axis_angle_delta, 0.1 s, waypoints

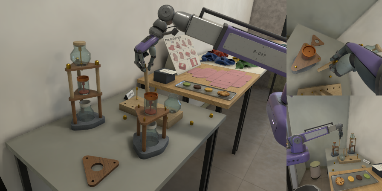R 661 104 328, -5 -6 -100, 69 72 -8, 9, tips 15 35 121, 24 59 122, 6 60 123, -8 28 64, -17 31 56. Base. Camera 355 941 587, 32 -86 -40, -93 -36 2

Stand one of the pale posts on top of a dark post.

position: 2.4 7.1 2.6; rotation: 0.77 -0.64 -0.07 0.8; gripper: 0.0; thumb: 0.0 0.9 -0.3; index: -0.1 -0.3 -0.1; middle: 0.0 -0.8 -0.3; ring: 0.0 0.0 -0.1; little: 0.0 0.0 0.0
base: 0.1 0.0 0.0
